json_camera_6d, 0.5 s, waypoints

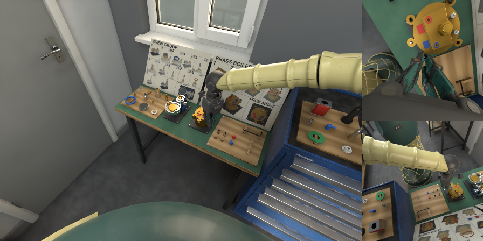R 140 1 855, 0 67 74, 93 -27 24, 8. Camera 1472, 0 -67 -74
{"arm": {"position": [0.140, 0.001, 0.855], "rotation": [-0.360, -0.693, 0.625, 0.933, -0.268, 0.240], "gripper": 0.008}}

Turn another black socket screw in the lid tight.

{"arm": {"position": [0.119, 0.000, 0.858], "rotation": [0.617, -0.581, 0.530, 0.787, 0.454, -0.418], "gripper": 0.000}}
